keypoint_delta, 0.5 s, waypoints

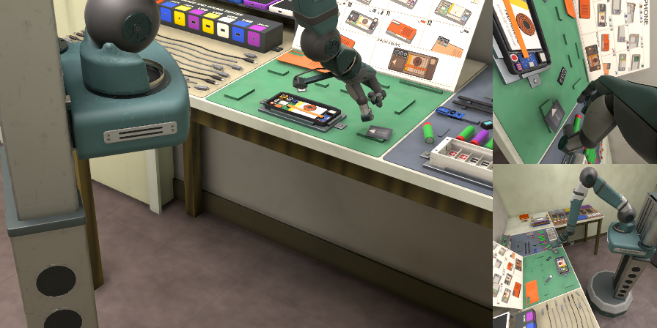R 269 718 1396, 46 86 -20, 42 -1 91, 31, tips 16 15 108, 16 79 108, 6 44 74. Base. Camera 767, 0 51 86, 100 0 0

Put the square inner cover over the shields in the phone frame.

R515531492518489492518489501t500500500i500500500m500500501 B500500500
